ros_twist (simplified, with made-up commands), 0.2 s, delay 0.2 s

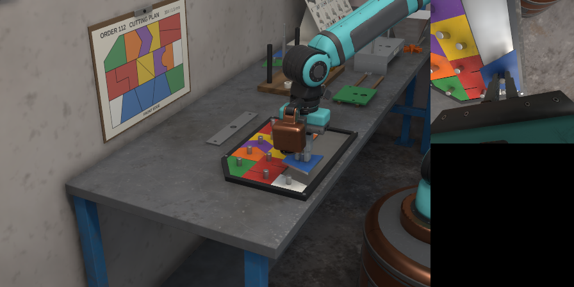R 427 426 843, 0 0 -100, -99 15 0, 13. Base. Camera 188 1612 1465, 33 -84 -44, -94 -35 -4

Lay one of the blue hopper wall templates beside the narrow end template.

twist: {linear: {x: -0.002, y: -0.001, z: -0.003}, angular: {x: -0.01, y: 0.01, z: 0.01}}
gripper: {position: 0.000}
cmd_vel: {linear: {x: 0.000, y: 0.000}, angular: {z: 0.00}}
